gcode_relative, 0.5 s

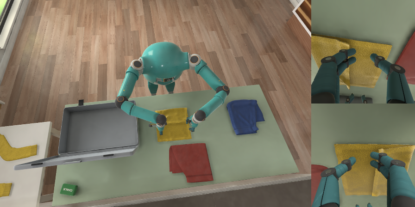R 554 -108 71, -3 0 -100, -100 -2 3, 34, tips 0 -26 146, 12 25 147, -12 25 147. L 560 127 70, -2 -10 -99, 100 3 -2, 34, tips 0 26 146, 12 -25 147, -12 -25 147. Base. Camera 876 -189 1269, -41 6 -91, 13 99 0

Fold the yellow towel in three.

T1 G91 G1 X49.4 Y8.2 Z-3.4 A-0.1 B-1.5 C0.0 S33.8
T2 G91 G1 X46.4 Y-23.7 Z-2.1 A5.6 B-1.0 C0.0 S33.6
